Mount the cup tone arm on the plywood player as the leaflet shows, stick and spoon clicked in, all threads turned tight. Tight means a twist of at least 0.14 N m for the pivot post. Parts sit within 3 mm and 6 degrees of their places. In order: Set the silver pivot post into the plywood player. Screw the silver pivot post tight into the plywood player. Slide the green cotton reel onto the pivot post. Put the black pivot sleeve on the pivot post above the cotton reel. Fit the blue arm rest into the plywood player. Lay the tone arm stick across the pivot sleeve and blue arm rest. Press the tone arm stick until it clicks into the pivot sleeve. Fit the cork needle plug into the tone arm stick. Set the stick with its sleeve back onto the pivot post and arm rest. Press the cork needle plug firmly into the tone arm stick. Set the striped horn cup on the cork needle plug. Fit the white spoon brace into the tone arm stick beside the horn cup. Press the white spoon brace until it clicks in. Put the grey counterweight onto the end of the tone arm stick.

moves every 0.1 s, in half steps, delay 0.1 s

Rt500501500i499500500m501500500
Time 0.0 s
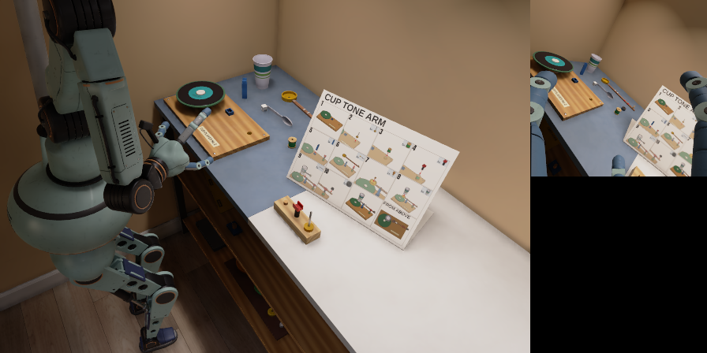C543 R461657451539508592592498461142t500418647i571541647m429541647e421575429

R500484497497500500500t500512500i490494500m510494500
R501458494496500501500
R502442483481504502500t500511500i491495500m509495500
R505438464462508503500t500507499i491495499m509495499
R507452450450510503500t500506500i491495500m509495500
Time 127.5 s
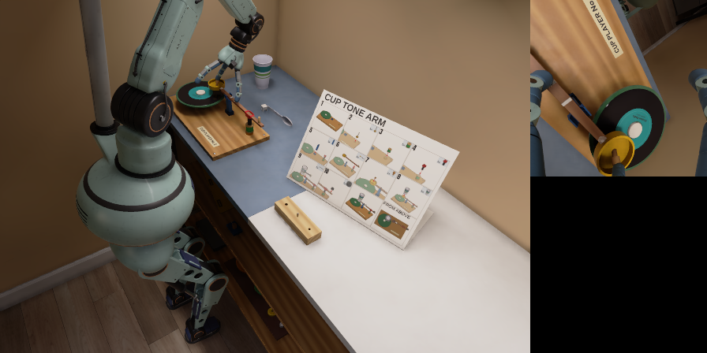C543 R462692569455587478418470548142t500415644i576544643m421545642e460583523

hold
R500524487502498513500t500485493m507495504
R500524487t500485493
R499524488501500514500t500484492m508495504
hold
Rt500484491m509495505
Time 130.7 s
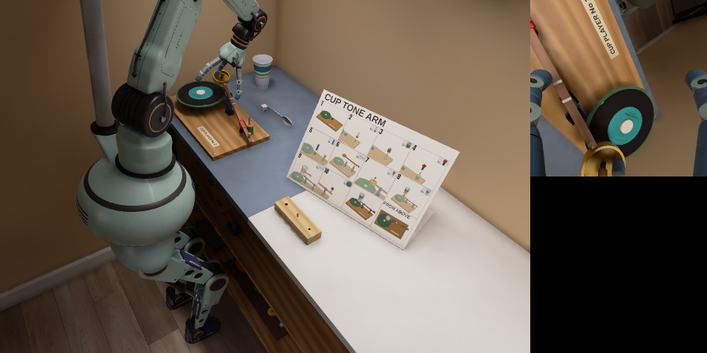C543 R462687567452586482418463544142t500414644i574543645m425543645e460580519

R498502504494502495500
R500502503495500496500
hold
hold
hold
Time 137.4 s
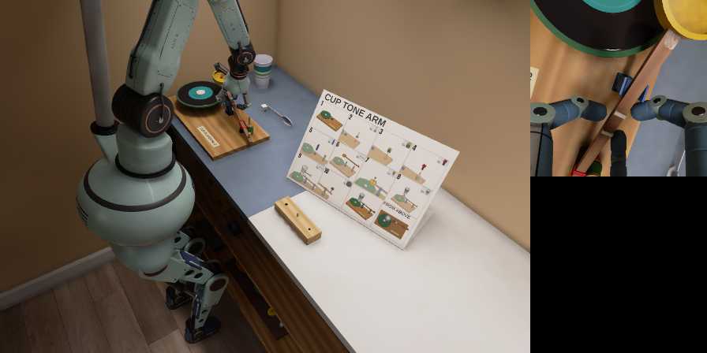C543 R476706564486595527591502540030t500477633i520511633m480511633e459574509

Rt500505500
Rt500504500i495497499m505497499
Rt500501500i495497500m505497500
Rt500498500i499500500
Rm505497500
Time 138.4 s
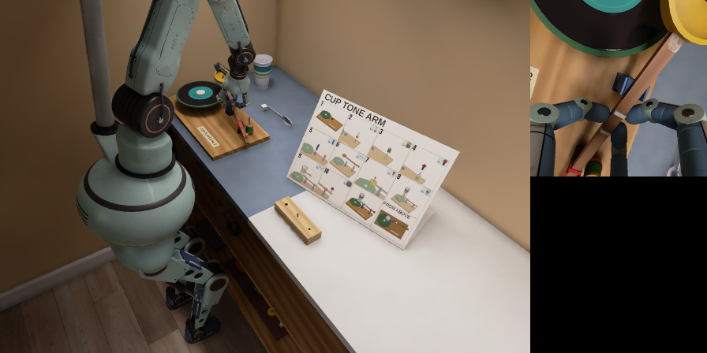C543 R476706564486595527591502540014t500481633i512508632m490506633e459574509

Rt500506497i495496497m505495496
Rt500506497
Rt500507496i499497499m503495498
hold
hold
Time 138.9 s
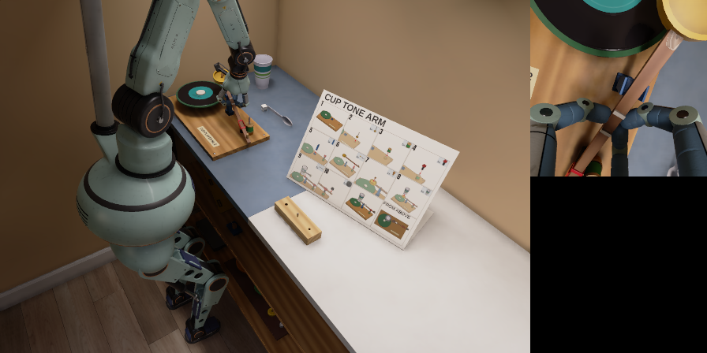C543 R476706564486595527591502540008t500483633i508506630m493506631e459574509

hold
R500488500
R500478500i499496499m501494498
R500476500496500501500
R500478500489498498500
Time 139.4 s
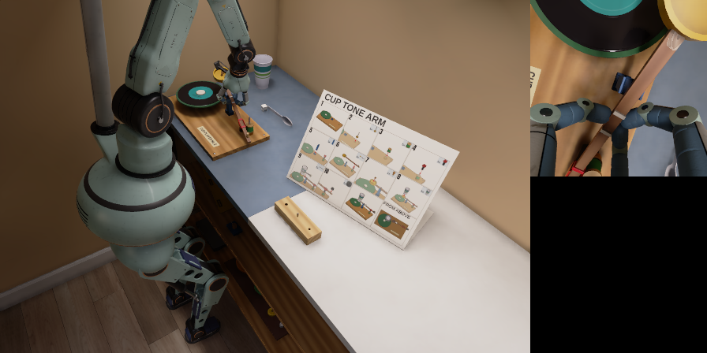C543 R476704564486595527591502540008t500483633i508506630m493506631e458573507

R501482502486498498500
R501484502485500497500
R500484500485500497500i500495499
R500484500485500497500
R500484500483500498500
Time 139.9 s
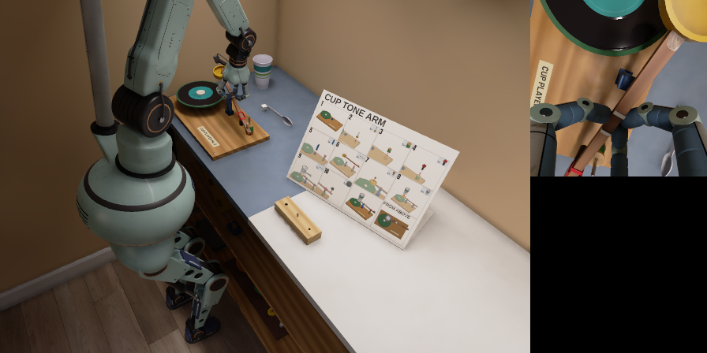C543 R476699564487598515591505541008t500483633i508506631m493505631e455572507

R501484502483500498500
R501486502485500497500
R500486500488498497500
R503488500489496498500
R503492500492492499500
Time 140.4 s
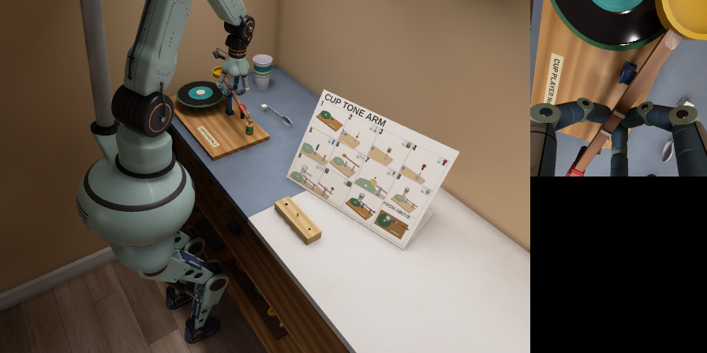C543 R476695564490599501591509540008t500483633i508506631m493505631e454572509

R503498500496490498500t500507495i501495499m501494498
R503500500499490498500
R503502500500490500500
R503502500500488500500t500506497i496497497m504496496
R503502500500490500500
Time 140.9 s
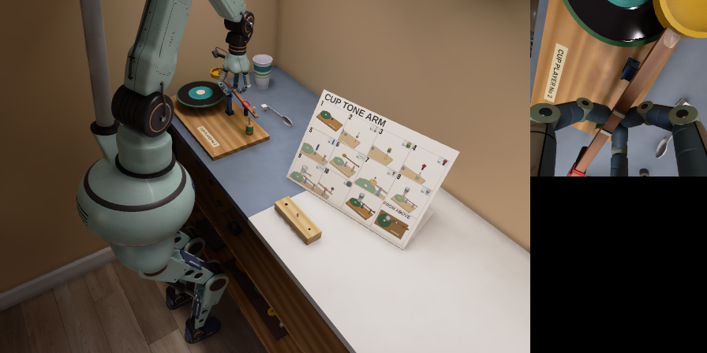C543 R477694564491600496588509547008t500482633i509505631m493505631e454573510

R503500500500490500500
R503500500500490500500
R503500500500492500500
R503502500500494500500
R500500500500498500500
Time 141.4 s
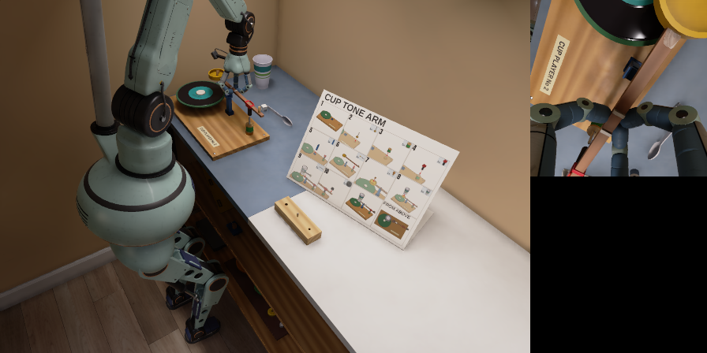C543 R478694564492600495583509556008t500482633i508506631m493506631e454573510

hold
R500500500
hold
hold
hold
R497506502498502501500
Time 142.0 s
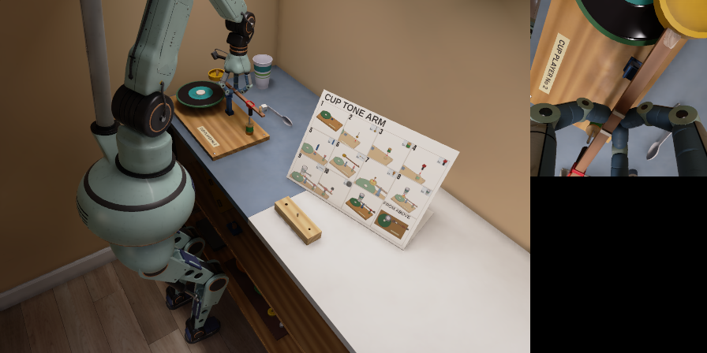C543 R478695564492600495582509556008t500482633i508506631m493506631e454573511

R496512505498504501500
hold
hold
R499500498
hold
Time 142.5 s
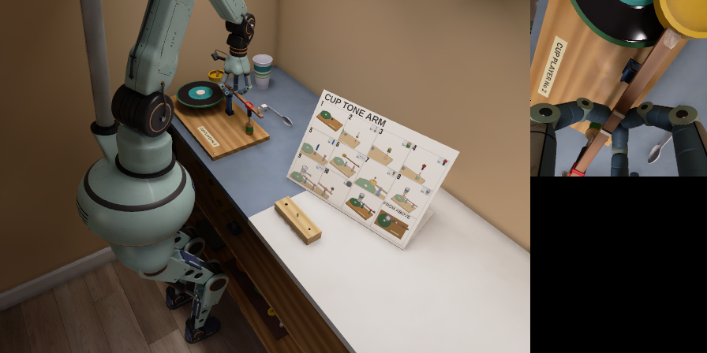C543 R478696564491599495583510555008t500482633i508506631m493506631e455574512

hold
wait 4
R500502500498502501500
R498504501
R498506501
R500506500
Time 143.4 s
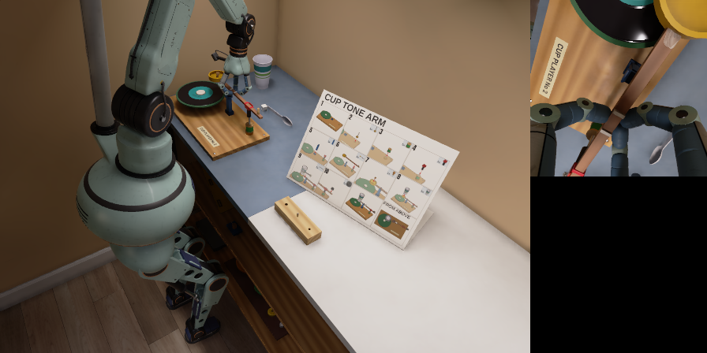C543 R477697564491599494583511554008t500482633i508506631m493506631e455574512

R499508498
R500508500
R500510500
R500514500
R500516500
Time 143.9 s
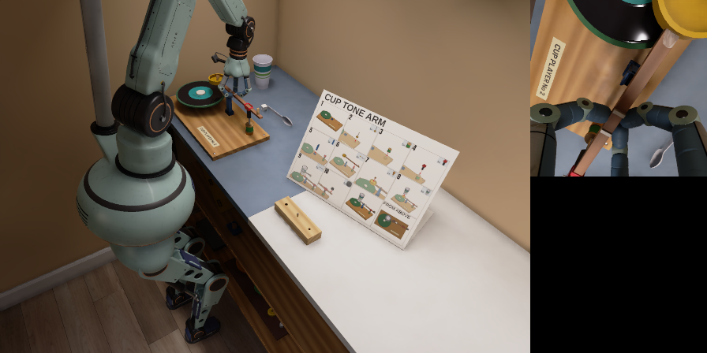C543 R477699564491599494583511554008t500482633i508506631m493506631e456575514

R500514500
R500514500
R500514500
R500512500
R500508500
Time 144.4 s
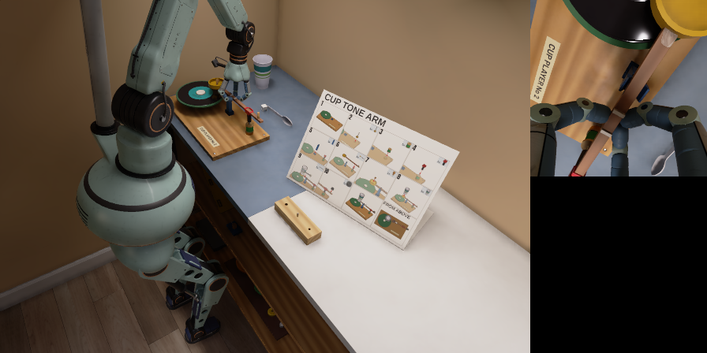C543 R477703564491599494583511554008t500482633i508506631m493506631e457577516

R500504500
hold
hold
R500502500503500500500
hold
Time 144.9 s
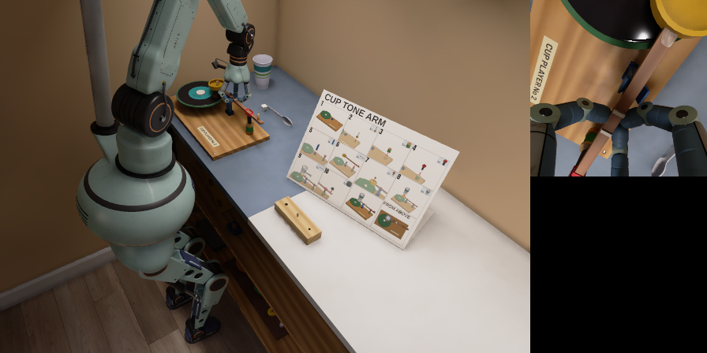C543 R477704564491599494583511554008t500482633i508506631m493506631e458577516

R502502499502500503500
R500502500502502503500
R500502500504502502500
hold
hold
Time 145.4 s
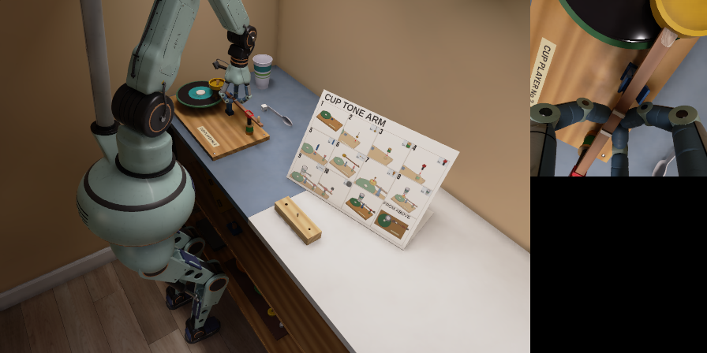C543 R477705564489599498584511554008t500482633i508506631m493506631e458577516

Rt500505498i497498498m503497498
Rt500502499i499499499m501499499
Rt500499500i501500500m499500500
Rt500497500i503501500m497501500
Rt500495500i505502500m495502500
Rt500494499i510505501m489505501
Rt500497499i508504501
Rt500501499i506503501m493503501
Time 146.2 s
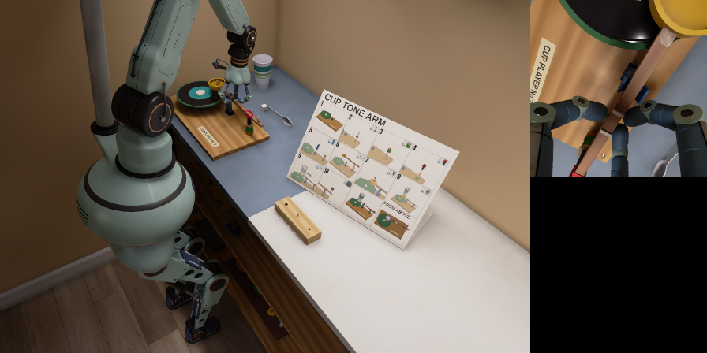C543 R477705564489599498584511554018t500477633i512508631m489508631e458577516

R500498500t500503500i502501501
R500488500m499500501
R500476500
R500472500
R500476500m500499500
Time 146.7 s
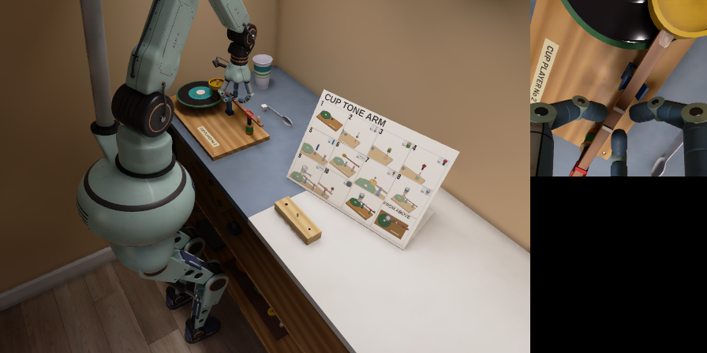C543 R477702564489599498584511554026t500478633i518511632m482511633e457576514

R500486500
hold
hold
hold
R500484500
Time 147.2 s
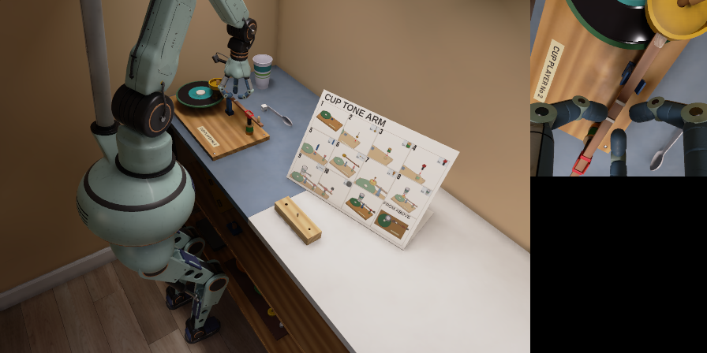C543 R477699564489599498584511554026t500479633i518511632m482510633e456575512

R500470500
R500466500
R500470500
R500482500
hold
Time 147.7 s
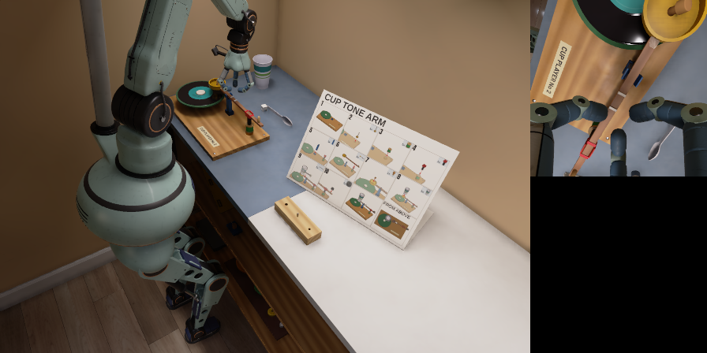C543 R477692564489599498584511554026t500479633i518511632m482510633e454572509

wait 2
Rt500493506i506503506m494504506
Rt500476514i523513515m478513515
Rt500457516i538522516m462522516
Rt500449508i545526508m455526508
Rt500461500i534520500m466520500
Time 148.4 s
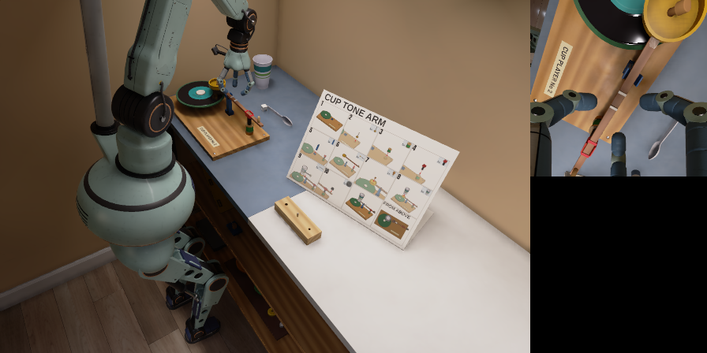C543 R477691564489599498584511554053t500465643i530517643m470517643e454572508

Rt500479497
hold
hold
R498496504503486500500t500505500i495497500m504497500
R495492506506470498500t500515500i490494500m510494500
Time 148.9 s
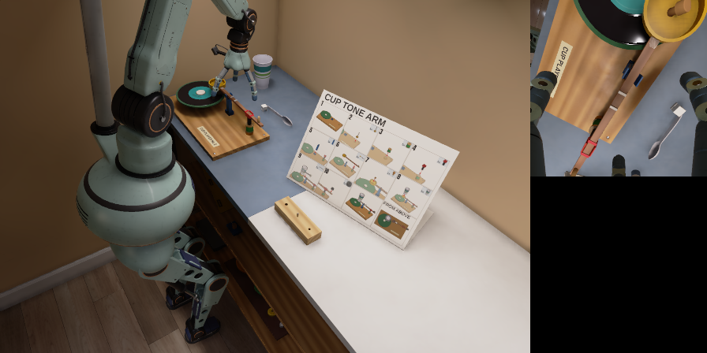C543 R477691564489599498584511554142t500418647i570541647m430541647e454572508

R490490510509456496500i490494500
R488488511509448496500t500510499i491494499m509495499
R490486513508444494500t500505500i491494500m509495500
R488486514510442493500t500504500i490494500m509495500
R487488512508442494500t500504500i489494500m510494500
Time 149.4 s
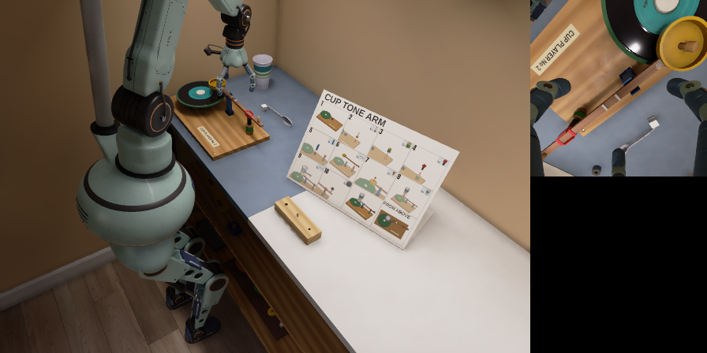C543 R475688567493600501555503584115t500434646i557533646m443533647e451570507

R488490511507444492500t500506500i490494500m510494500
R488490514507442492500t500507500i490494500m510494500
R488488514505442494500t500508500i489494500m510494500
R487488512505442494500t500508500i490494500m510494500
R490490513504444492500t500509500i490494500m510494500
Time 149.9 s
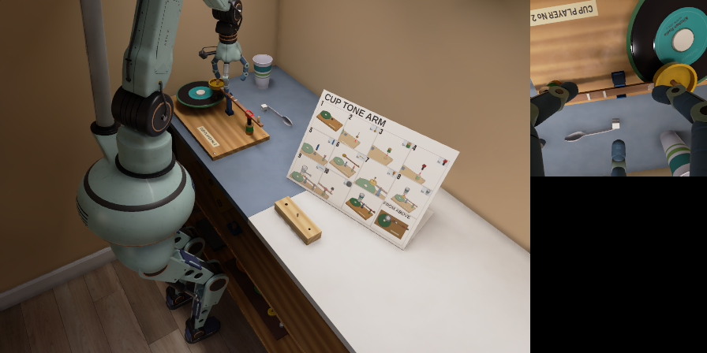C543 R472685571499600506503494600087t500443647i542524647m457525647e448568505

R490492513502444493500t500509500i496498500m510494500
R488494514502442493500t500510500i496498500m505497500
R488494514502442493500t500512500i496498500m504498500
R487496512500442493500t500505500i499499500
R487496512498442494500t500512497i482490494m518490494
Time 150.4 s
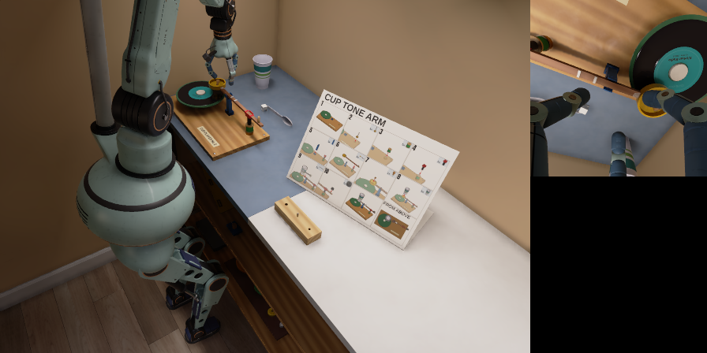C543 R469683574502600509449493586062t500457647i533519647m468518647e446568504

R490498513499442496500t500505500i499499500m501499500
R490500513501442494500t500517496i481489493m519489493
R488502514501442494500t500499501i507504502m492504502
R487502512500442493500t500497501
R487502512501444492500m488507503
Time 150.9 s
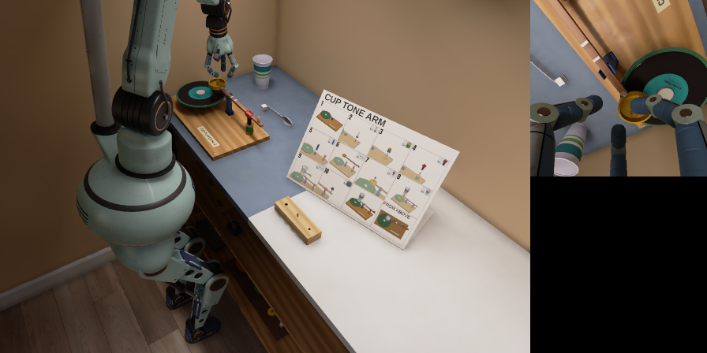C543 R465683578503599510411498546031t500472644i519511643m481511643e445568505

R487500512500444490500
R490500513502444489500i502501501
R490502513502442489500
R487502512502444486500
R487502512501444484500
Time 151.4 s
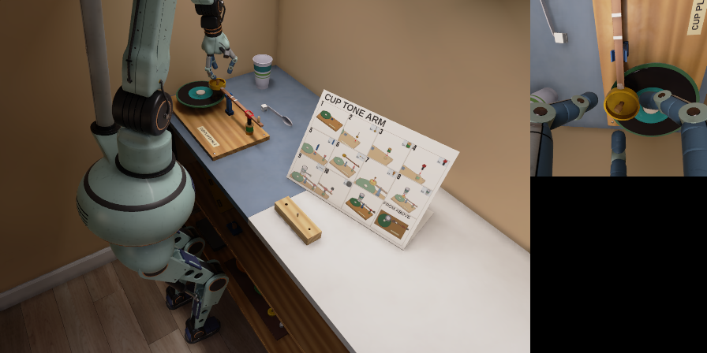C543 R462683581507599514401508494054t500465647i530517647m470517646e444568506

R487502512501444484500
R490502513501444484500
R490502513499444483500
R488506511499446483500
R488514511499450483500
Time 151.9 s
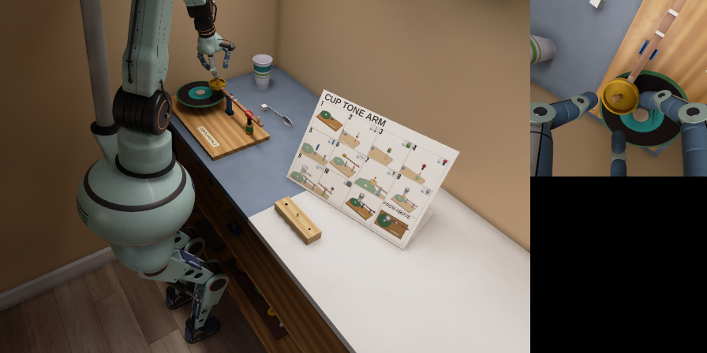C543 R459684585514597520420522444054t500465647i530517647m470517646e442568507

R492528509499464486500
R495536506500480493500
R497526502500490497500
hold
hold
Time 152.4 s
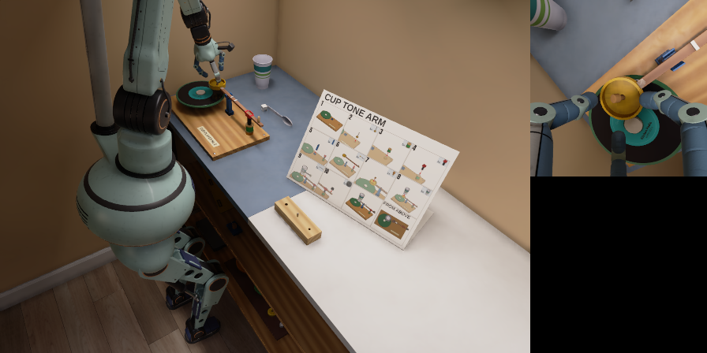C543 R457690587517596524443529423054t500465647i530517647m470517646e441570511

hold
R500512497t500498500i501501500m499501500
R499524496
R499528496502498499500
R498528497
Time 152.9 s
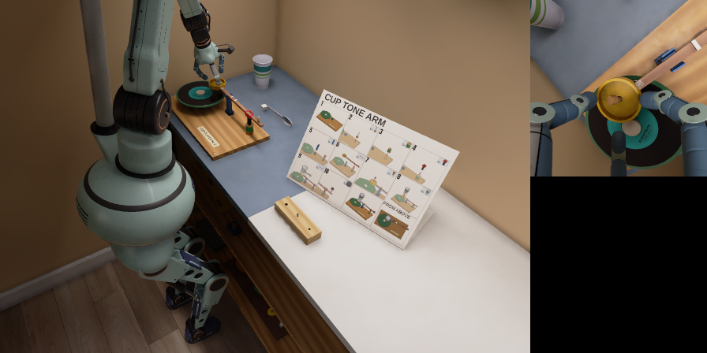C543 R457692587518596524443530423055t500464647i531518647m469518646e442570512

R498522497
R499516498
R500514500
R500512500
R500508500
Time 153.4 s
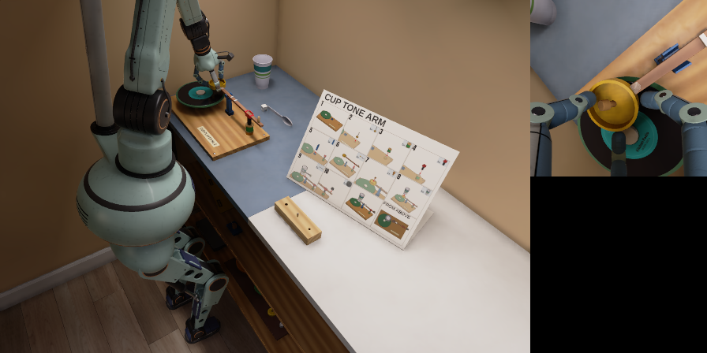C543 R457698586518595525444530423057t500463647i531518647m469518646e442572516

hold
hold
hold
Rt500505500i495497500m504498500
R498500501
Rt500505500m504498500
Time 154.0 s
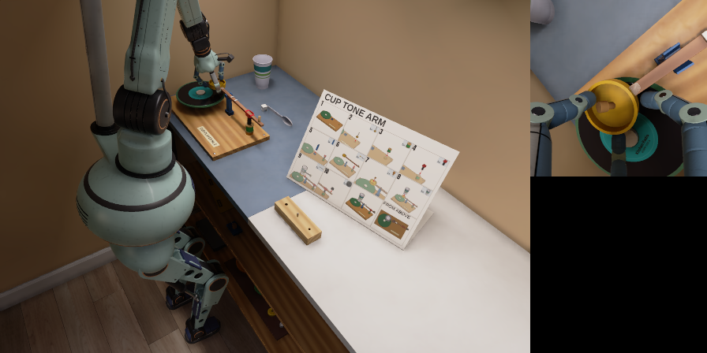C543 R457699586518595525444530423057t500463647i531518647m469518646e442572516

Rt500502500i500499500m504498500
Rt500504499i494496498m503498499
Rt500512496i484490494m514492495
Rt500522492i472484486m524486488
Rt500527488i467480480m531482482
Rt500524490i471482483m527484485
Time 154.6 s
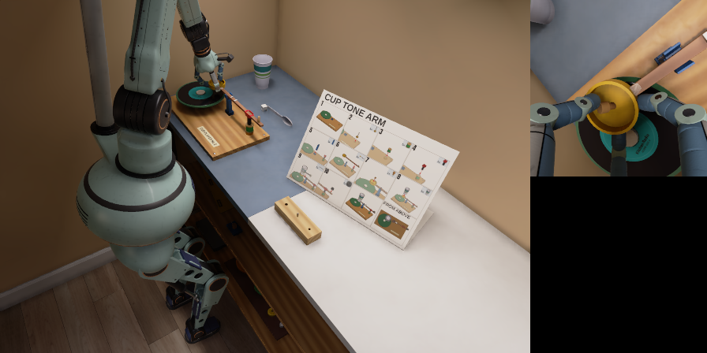C543 R456699586518595525444530423045t500469646i526516646m474515646e442573516

Rt500530484i466478475m533481477
Rt500483508i519512511m481511510
Ri520513512m480513511
Ri520513511
Rt500493502
